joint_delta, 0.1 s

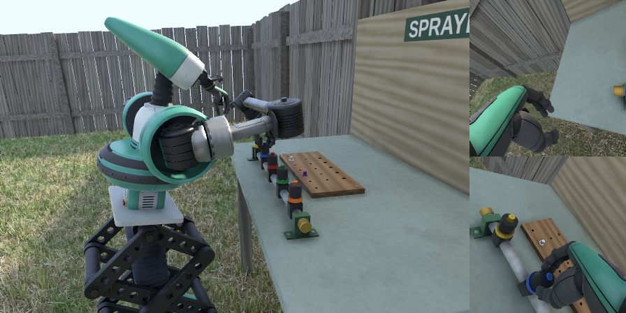R joints 110 10 -89 99 -120 85 -98, 494 120 125, 2 0 -100, 99 17 2, 28, tips 15 25 125, 24 67 126, 6 67 126, -10 42 56, -22 41 51. L joints 123 97 -86 113 75 -85 37, 459 476 214, 0 -1 -100, -92 -38 0, 30, tips 15 -24 124, 24 -69 126, 6 -69 126, -10 -40 66, -22 -39 60. Torso joints 179. Base. Camera -117 -974 485, 38 87 -31, 91 -41 -5

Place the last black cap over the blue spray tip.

R500500500500500500500499t500499500r500500500l501499501 L500500500500500500500499t500500500i500500500m500500500r500500500l500500500 B500500500
